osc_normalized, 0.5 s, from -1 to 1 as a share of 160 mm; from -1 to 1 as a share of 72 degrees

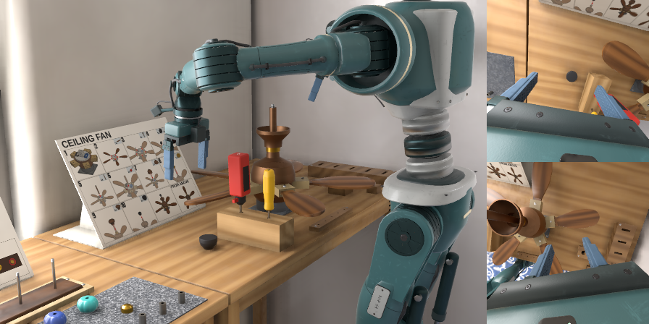R 445 -298 1101, 32 14 -94, 42 -91 0, 56. L 482 283 988, 10 -3 -99, -4 -100 2, 110. Base. Camera -469 1431 1358, 55 -80 -23, -83 -56 -1

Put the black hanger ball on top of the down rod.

[0.000, 0.000, 0.000, 0.000, 0.000, 0.000, -0.02, -0.210, -0.154, -0.635, 0.015, 0.071, 0.022, -1.00, 0.000, 0.000, 0.000]
